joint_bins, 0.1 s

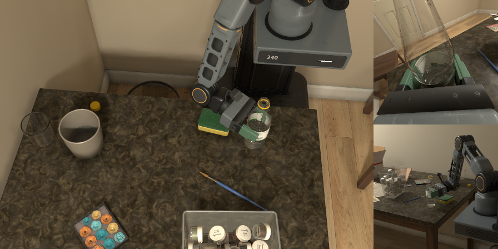R joints 38 52 109 81 85 19, 479 -97 99, 51 85 -13, 86 -52 0, 60. Torso joints 459. Camera 1103 -248 1081, -53 -5 -85, -9 100 0

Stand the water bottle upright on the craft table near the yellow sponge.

128 128 128 128 128 128 152 128
